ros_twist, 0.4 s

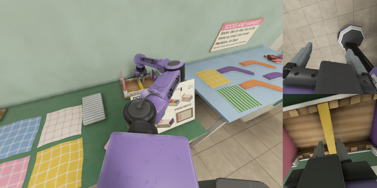R 111 -765 86, 0 0 -100, -93 -37 0, 35. L 270 471 352, 0 0 -100, 0 -100 0, 94. Base. Head -86 48. Camera 55 -79 687, 5 -67 -74, -100 -7 0

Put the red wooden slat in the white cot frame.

right_twist: {linear: {x: -0.002, y: 0.026, z: 0.158}, angular: {x: -0.01, y: 0.00, z: -0.23}}
right_gripper: {position: 0.035}
left_twist: {linear: {x: 0.000, y: 0.000, z: 0.000}, angular: {x: 0.00, y: 0.00, z: 0.00}}
left_gripper: {position: 0.094}
cmd_vel: {linear: {x: 0.000, y: 0.000}, angular: {z: 0.000}}
head: {pan: 0.00, tilt: 0.00}
